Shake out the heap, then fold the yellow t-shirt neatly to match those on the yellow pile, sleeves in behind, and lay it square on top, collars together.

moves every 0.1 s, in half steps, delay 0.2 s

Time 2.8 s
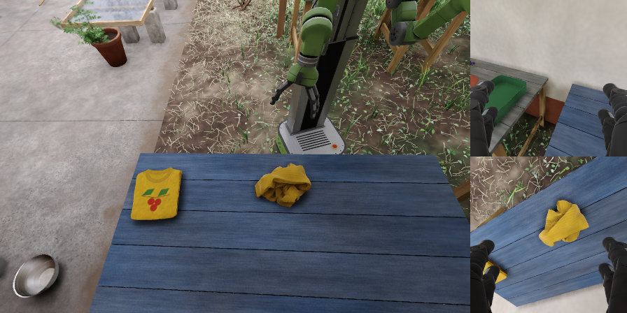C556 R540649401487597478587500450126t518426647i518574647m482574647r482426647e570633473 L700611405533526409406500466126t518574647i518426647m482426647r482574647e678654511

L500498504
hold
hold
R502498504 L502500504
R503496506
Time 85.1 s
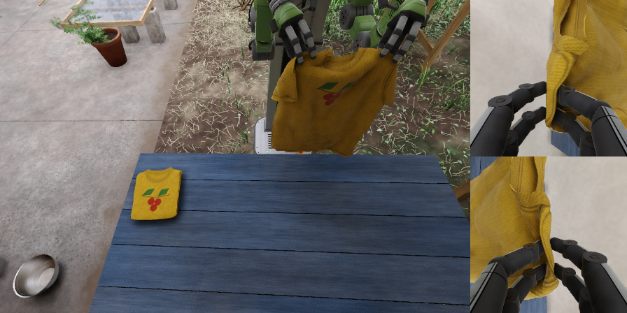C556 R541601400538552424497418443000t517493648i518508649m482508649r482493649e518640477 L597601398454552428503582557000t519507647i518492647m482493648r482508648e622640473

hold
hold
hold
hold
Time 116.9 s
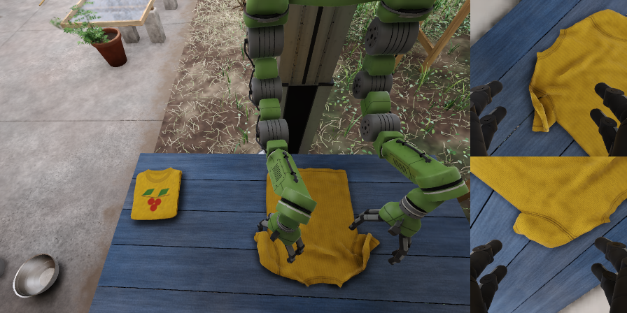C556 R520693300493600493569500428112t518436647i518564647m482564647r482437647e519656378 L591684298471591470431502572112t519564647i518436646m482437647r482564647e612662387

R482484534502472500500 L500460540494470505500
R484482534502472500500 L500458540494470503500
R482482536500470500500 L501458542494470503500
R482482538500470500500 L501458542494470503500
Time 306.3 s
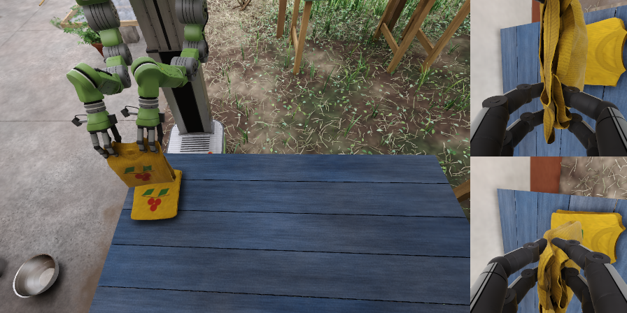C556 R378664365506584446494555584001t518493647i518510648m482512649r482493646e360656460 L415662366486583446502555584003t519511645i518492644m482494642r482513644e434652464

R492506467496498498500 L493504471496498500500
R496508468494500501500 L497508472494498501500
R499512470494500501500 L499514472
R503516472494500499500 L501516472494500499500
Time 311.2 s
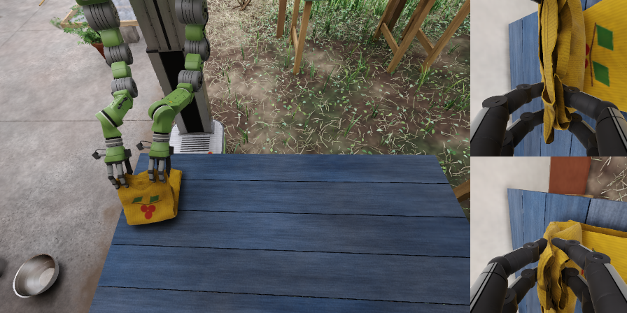C556 R377698354508568427494574567001t518493647i518510648m482512649r482492647e356679472 L413696357487567427502574567003t519511645i518492644m482494643r482513644e435676476

R500512516 L498512516
R499508512 L499510512
R499506508 L501506510
hold
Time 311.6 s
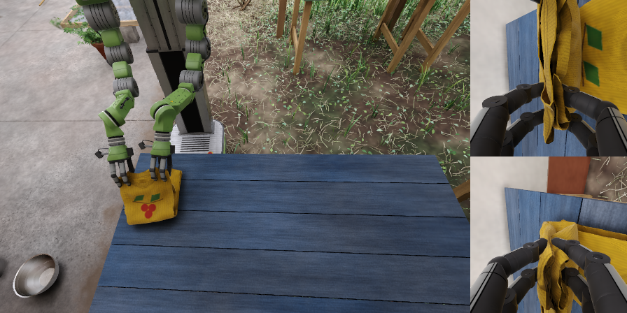C556 R377700357509567426494574567001t518493647i518510648m482512649r482492647e355682475 L413699360488567427502574567003t519511645i518492644m482494643r482513644e435679479

hold
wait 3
R501500506 L498500504
R499502508 L499504508498500500500
R499506510 L499506510
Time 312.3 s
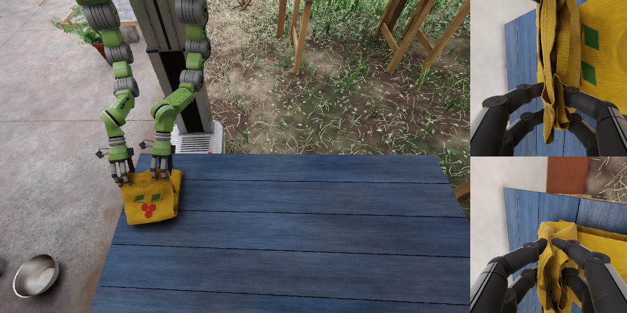C556 R376701357509567426494574567001t518493647i518510648m482512649r482492647e355682476 L413700360488567427502574567003t519511645i518492644m482494643r482513644e435679480

R499508512 L499508512
R500510514 L500510514
R498510516 L500512518
R498512518i500457471 L498514518
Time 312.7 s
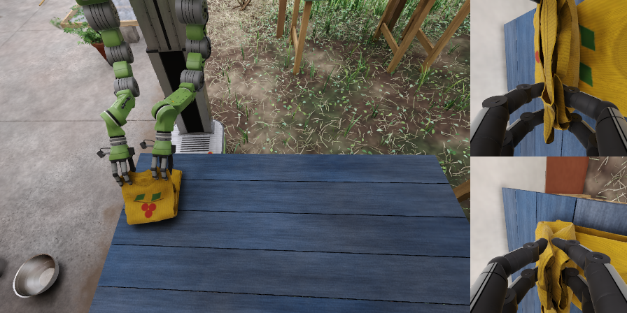C556 R376703359509567426494574567001t518493647i518510648m482512649r482492647e355684478 L413702362488566426502575567003t519511645i518492644m482494643r482513644e436681482

R498512518 L498512518
R500514516 L500514518
R500514516 L500512516
R498512516 L498514516
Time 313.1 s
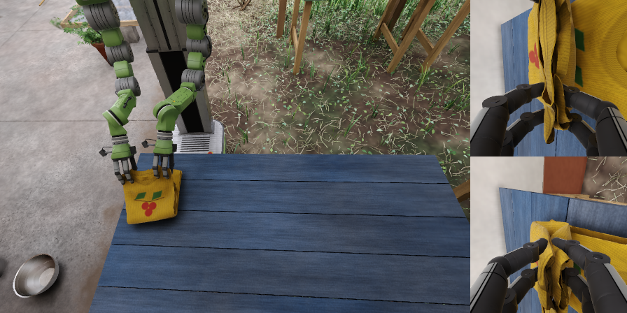C556 R376706363509567426494574567001t518493647i518510648m482512649r482492647e354686481 L412705366488566426502575566003t519511645i518492644m482494643r482513644e436683486

R498512516 L498512516
R498512516 L500514518
R500512516 L500514518
R500512516 L500514516
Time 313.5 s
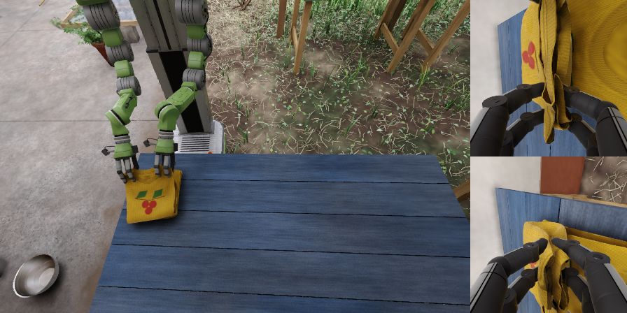C556 R376709366509567426494574567001t518493647i518510648m482512649r482492647e354688485 L412708369488566426502575566003t519511645i518492644m482494643r482513644e437685489

R500512516 L500514516
R498514516 L500514516502500502500
R498514514 L498516516
R500514514502500500500 L498514516
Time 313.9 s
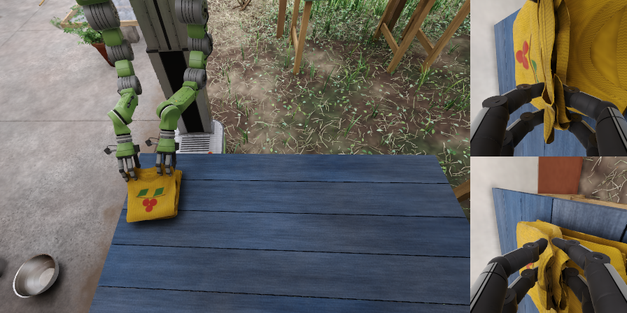C556 R376712369509567426494574567001t518493647i518510648m482512649r482492647e353690488 L412712373488566426502575567003t519511645i518492644m482494643r482513644e437686493

R500514514 L500514516
R500512514 L500514516502500500500
R498512516 L498514514
R498512514502500500500 L497514512
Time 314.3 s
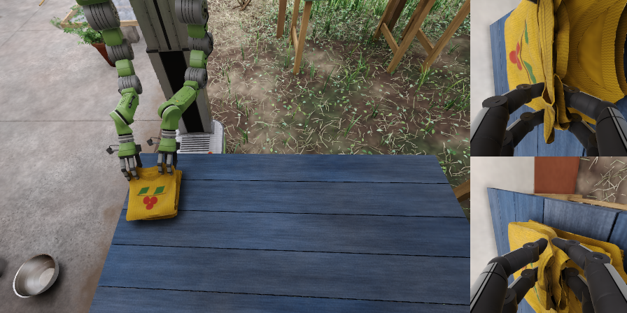C556 R375715372509568427494573568001t518493647i518510648m482512649r482492647e352691491 L412715376487567427502574568003t519511645i518492644m482494643r482513644e438688496

R499514512 L499518512502500500500
R499514510 L501516512
R499510508502500500500 L501512510
R501508506 L499508508502500500500
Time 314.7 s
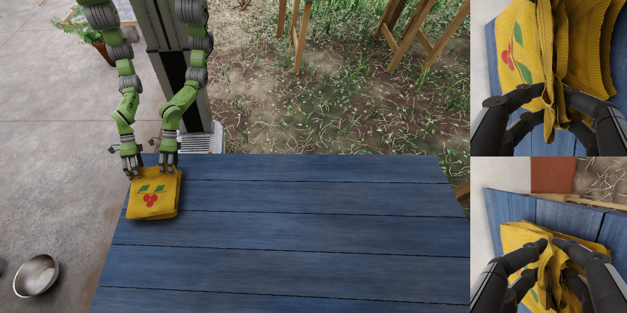C556 R375719374509569428494573568001t518493647i518510648m482512649r482492647e352692493 L411719378487568428502573569003t519511645i518492644m482494643r482513644e438689498

R501506506 L499506506
hold
hold
hold
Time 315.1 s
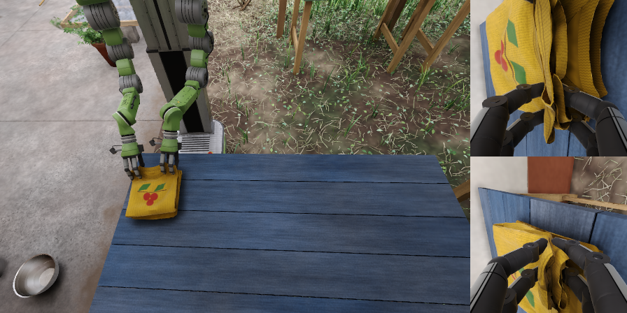C556 R375721375509569428494572569001t518493647i518510648m482512649r482492647e352693494 L411721379487569429502572569003t519511645i518492644m482494643r482513644e438689498

hold
hold
L502500502
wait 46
L502498502
R502500502 L504500502
R504500504 L504500502
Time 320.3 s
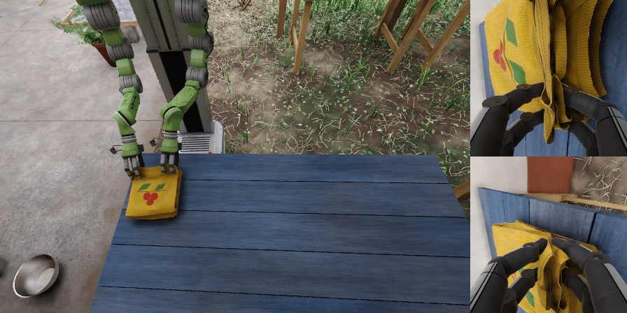C556 R375721375509569428494572569001t518493647i518510648m482512649r482492647e352693494 L412721379487569429502572569003t519511645i518492644m482494643r482513644e438689498

R504500504 L504500504
R504500502 L504500504
R504500502 L504500502
hold
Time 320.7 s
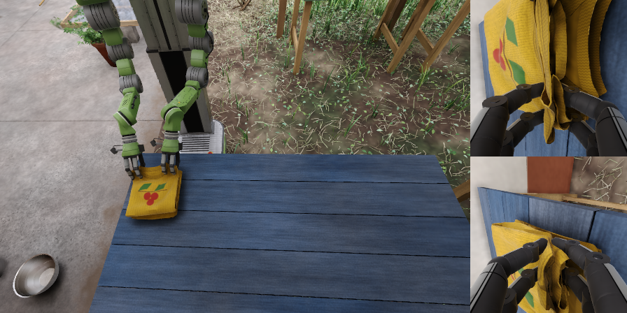C556 R376721375509569428494572569001t518493647i518510648m482512649r482492647e352693494 L412721379487569429502572569003t519511645i518492644m482494643r482513644e439689499

Lr500469482
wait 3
R500498502t500527483i500460473m500459472r500536476 Lt499479489i500529483m500526484r500471484
R500496502t500511492i500478487m500476486r500519489 L500496502t499491495i500514493m500511494r500485493
Rt500488498i500506497m500504496r500492498 Lt500510500i500490501m500488502r500506500
R500496502t500478500i500520499m500518498r500478500 L500496504t500519501i500478502m500476503r500517502
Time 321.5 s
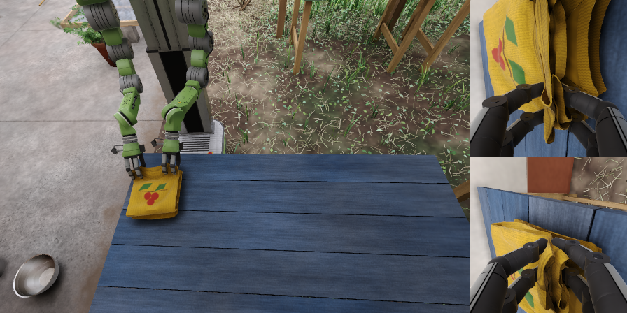C556 R376721375509569428494572569001t518493647i518510648m482512649r482492647e352693494 L413722379487569429502572569003t519511645i518492644m482494643r482513644e439689498

R500494502t500476500i500524499m500521498r500475500 L500496504t500520502i500475503m500474504r500520503
Rm500521500r500477501 L500494502m500480502r500516502
R500496502t500494500i500508500m500512499r500491500 Lt500506501i500493501m500492501r500506501
R500496502t500501500r500499500 L500496502t500503500m500499500r500502500
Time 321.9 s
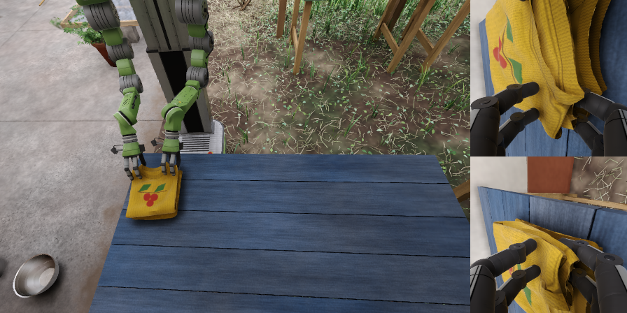C556 R376720376509569428494572569039t518471647i518526646m482526646r482473646e352692494 L413721380487569429502572569040t519529646i518473646m482473647r482528646e439689499

R500496502t500502500 L500496502i500501500m500502500r500501500
R500496502 L500496502t500501500
R500496502m500501501r500502500 L500496502i500502500r500499500
R500494502m500500501 L500496502t500495500i500507499m500507499r500493499
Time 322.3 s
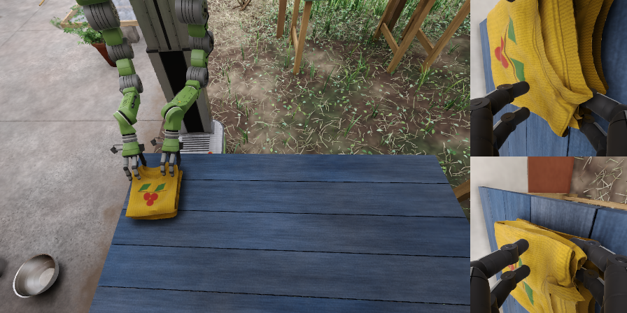C556 R376720376509569428494572569045t518469646i518531647m482534646r482468646e352692494 L413720379487569429502572569047t519532646i518469647m482469647r482531647e439689498

Rm500499501 L500494502t500492499i500511498m500511498r500488498
R500496502m500497500
R500496502m500497500 L498496502t500499500i500499500m500499500r500500501
R500496502m500497500 L498496502t500500501i500497501m500497501r500502501
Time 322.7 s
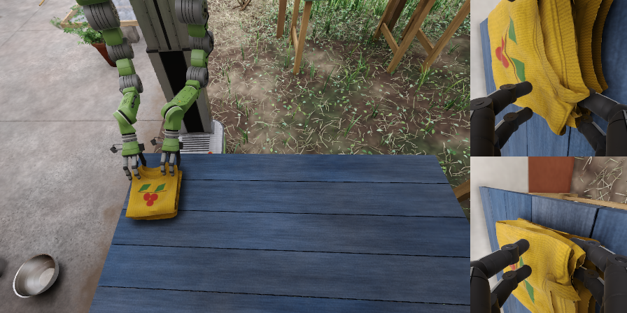C556 R377719376509569428494572569045t518470646i518531647m482534646r482470646e352692494 L413719380487569429502572569035t519527646i518476646m482476646r482524646e439689498

Li500497501m500497501
hold
hold
hold
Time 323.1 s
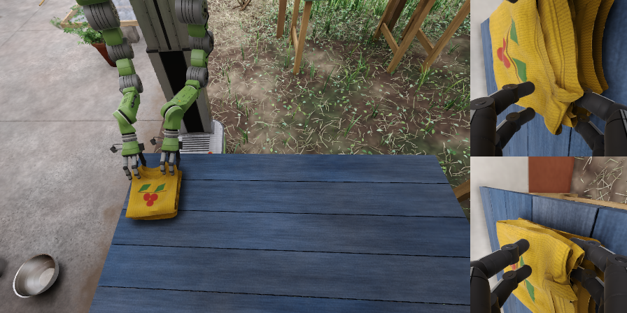C556 R377719376509569428494572569045t518470646i518531647m482531646r482470646e352692493 L413719380487569429502572569034t519526647i518475646m482475646r482524646e439689498

R499498506 L500498504
R499500510 L501500508i500501500
R500500514 L500502514
R498500518 L498502520
R498500522 L498500522e502510518
R499500524 L499498524e502510520
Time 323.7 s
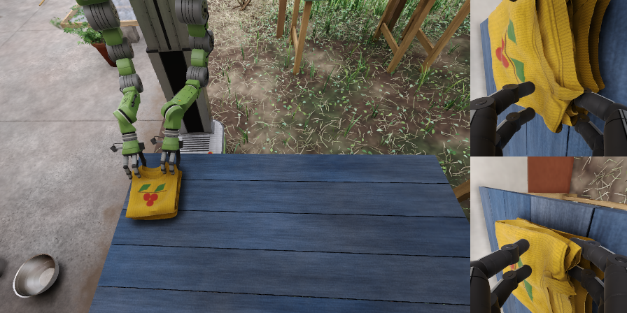C556 R376719378509569428494572569045t518470646i518531647m482531646r482470646e352693496 L413720381487569429502572569034t519526647i518476646m482475646r482524646e439689501

R499498524 L497498525e504506520
R499498524 L497498525e504502520
R497498525 L499498524e504502520
R497498525 L499498526t500502500i500496501m500497501r500504501e504502520
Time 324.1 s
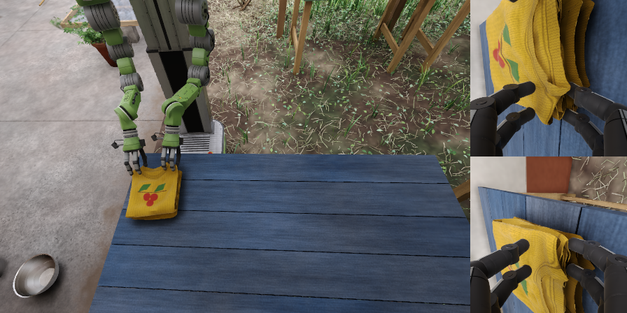C556 R376719383509569428494572569045t518470646i518531647m482530646r482470646e351694501 L412720387487569429502572569033t519526647i518476646m482475646r482524646e440691505

R499498524 L499498524t500505500i500493501m500494501r500507501e504504520
R499498524 L499498524r500506500
R499498526 L499498524i500496500m500496500
R499498524 L499498524
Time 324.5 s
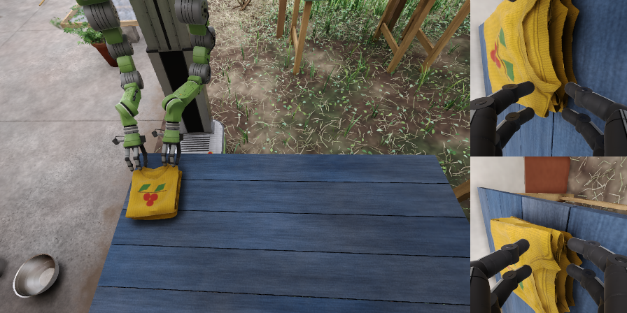C556 R376719388509569428494572569045t518470646i518531647m482530646r482470646e350695505 L412719392487569429502572569040t519529647i518472647m482472647r482528647e441691510

R498498522 L499498524
R498498520 L498496520
R500498514 L498498514
R499500510 L499498510
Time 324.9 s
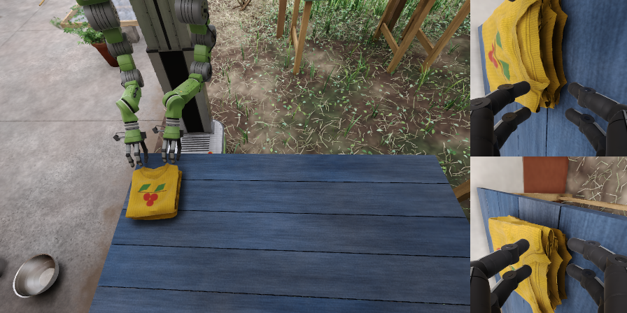C556 R375719393509569428494572569045t518470646i518531647m482530646r482470646e349696509 L412719397487569429502572569045t519531647i518470647m482469647r482530646e442692514

L499500506
hold
R500498502 L500500502
hold
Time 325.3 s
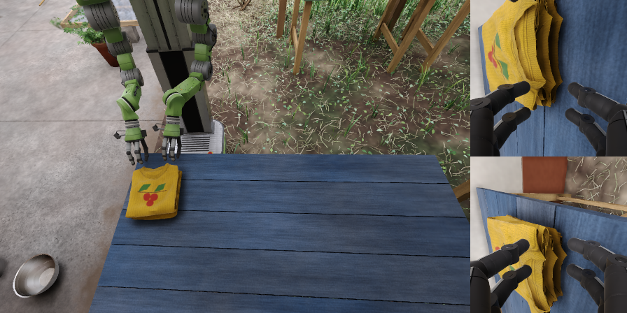C556 R375719394509569428494572569045t518470646i518531647m482530646r482470646e348696510 L411719398487569429502572569045t519531647i518470647m482469647r482530646e442692515

Rt500497500i500503500m500503500r500496500 L500498502t500502500i500497500m500498500r500503500
R500492502t500491500i500508500m500509500r500491500 L500492502t500508500i500492500m500492500r500508500
R498486502502502502500t500486500i500514500m500514500r500486500 L500486502502498498500t500513500i500487500m500487500r500514500
R498480504t500483500i500517500m500518500r500482500 L502480502t500517500i500483500m500483500r500517500
R498474504502502502500t500482500i500519500m500519500r500481500 L502472502504500496500t500518500i500481500m500481500r500519500
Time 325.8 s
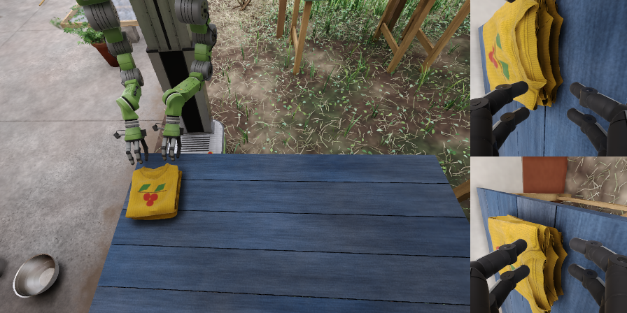C556 R375717394508570429494572570059t518462646i518537647m482537647r482463646e349695510 L412718398488569429502572570058t519537647i518463647m482463647r482536647e442691515

R498466504504502502500t500483500i500519500m500519500r500481500 L502464502505500493500t500518500i500481500m500481500r500519500
R498462504506502501500t500482500i500519500m500519500r500481500 L502462502505498493500t500517500i500481500m500481500r500519500
R498462504506500501500t500480500i500519500m500519500r500481500 L502460502503498494500t500518499i500481499m500481499r500519499
R496462504506502501500t500487501i500514500m500514500r500486500 L502460502504498496500t500512500i500485499m500485499r500515499
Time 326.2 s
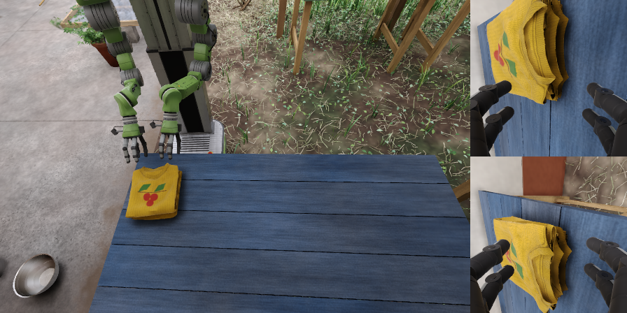C556 R375710395506572431494569572103t518440647i518560647m482560647r482440647e349693507 L412711399491572431505569572102t519559647i518441647m482441647r482559647e441689511

R496462502504502502500t500493500 L502460500506498495500
R500462498504502502500t500498500i500502500 L504460498506498495500t500505500i500496500r500504500
R501462494506502501500 L506460495506500497500
R501462492506500499500 L507464493506500499500t500502499
